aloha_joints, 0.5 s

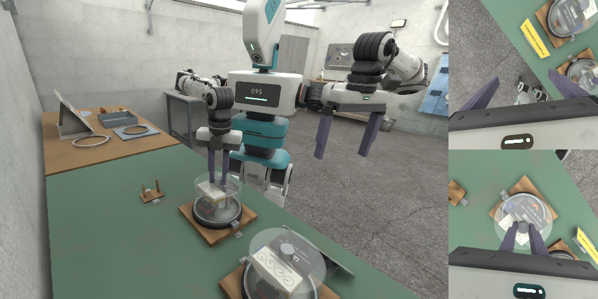R joints 100 -1 -99 57 103 -88 43, 540 19 1000, 0 0 -100, -24 97 0, 29. L joints 129 58 -110 94 111 -103 71, 445 347 1134, 0 0 -100, 60 -80 0, 128. Torso joints 388. Base. Camera 1051 275 1363, -83 -39 -41, -44 90 3
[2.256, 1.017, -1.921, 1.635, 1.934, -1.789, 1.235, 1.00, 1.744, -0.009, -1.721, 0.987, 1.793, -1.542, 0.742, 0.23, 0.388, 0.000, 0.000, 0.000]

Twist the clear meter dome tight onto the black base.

[2.257, 1.019, -1.921, 1.636, 1.935, -1.790, 1.235, 1.00, 1.756, -0.010, -1.744, 0.996, 1.817, -1.527, 1.557, 0.18, 0.388, 0.000, 0.000, 0.000]
